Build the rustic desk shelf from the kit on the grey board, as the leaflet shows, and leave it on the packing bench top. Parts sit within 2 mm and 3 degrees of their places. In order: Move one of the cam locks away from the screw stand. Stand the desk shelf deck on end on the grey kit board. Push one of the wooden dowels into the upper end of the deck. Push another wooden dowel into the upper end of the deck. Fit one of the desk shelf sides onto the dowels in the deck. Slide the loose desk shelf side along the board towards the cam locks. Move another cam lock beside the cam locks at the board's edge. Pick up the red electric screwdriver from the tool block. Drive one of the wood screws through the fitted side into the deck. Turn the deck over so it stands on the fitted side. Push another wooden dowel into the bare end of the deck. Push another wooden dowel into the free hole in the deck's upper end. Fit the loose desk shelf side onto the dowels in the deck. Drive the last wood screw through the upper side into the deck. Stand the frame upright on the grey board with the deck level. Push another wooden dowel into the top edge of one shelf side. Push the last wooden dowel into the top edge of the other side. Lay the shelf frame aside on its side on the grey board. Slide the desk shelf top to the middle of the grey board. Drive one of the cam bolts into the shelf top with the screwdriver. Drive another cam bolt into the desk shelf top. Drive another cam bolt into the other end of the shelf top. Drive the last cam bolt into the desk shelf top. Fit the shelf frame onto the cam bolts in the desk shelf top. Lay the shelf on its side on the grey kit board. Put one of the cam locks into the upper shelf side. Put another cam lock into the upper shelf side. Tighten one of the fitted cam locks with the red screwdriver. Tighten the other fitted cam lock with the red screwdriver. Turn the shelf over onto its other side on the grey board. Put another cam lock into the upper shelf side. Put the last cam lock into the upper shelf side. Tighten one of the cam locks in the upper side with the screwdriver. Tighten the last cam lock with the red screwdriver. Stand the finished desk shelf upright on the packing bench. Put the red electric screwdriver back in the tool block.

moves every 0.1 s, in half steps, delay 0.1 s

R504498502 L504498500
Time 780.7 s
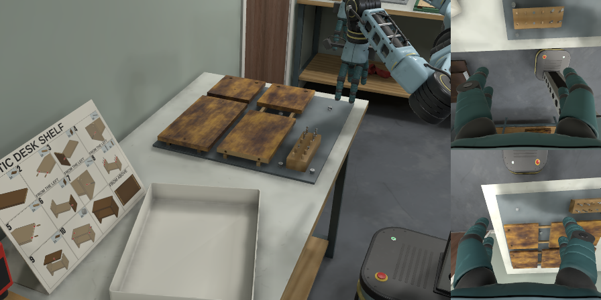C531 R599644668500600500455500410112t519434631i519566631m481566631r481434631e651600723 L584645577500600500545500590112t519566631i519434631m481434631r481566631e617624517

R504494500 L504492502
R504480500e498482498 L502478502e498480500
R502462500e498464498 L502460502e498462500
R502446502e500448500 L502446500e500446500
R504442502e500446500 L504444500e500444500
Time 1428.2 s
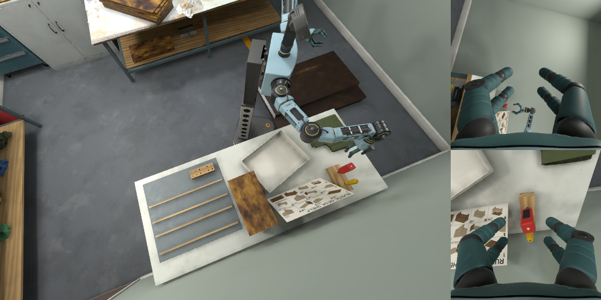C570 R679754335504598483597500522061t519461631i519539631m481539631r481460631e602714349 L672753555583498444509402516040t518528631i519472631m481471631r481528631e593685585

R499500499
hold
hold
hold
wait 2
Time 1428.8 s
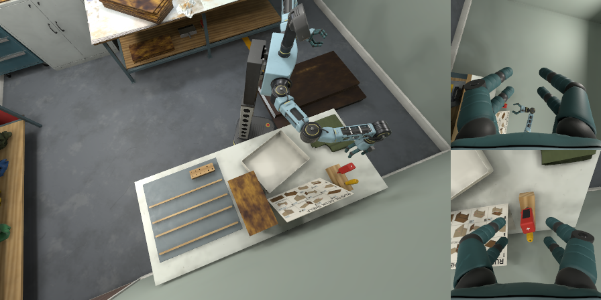C570 R679754335504598483597500522061t519461631i519539631m481539631r481460631e602714349 L672753555583498444509402516040t518528631i519472631m481471631r481528631e593685585

hold
hold
hold
hold
hold
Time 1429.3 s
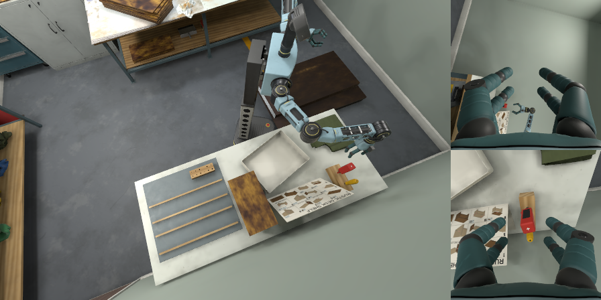C570 R679754335504598483597500522061t519461631i519539631m481539631r481460631e602714349 L672753555583498444509402516040t518528631i519472631m481471631r481528631e593685585

done
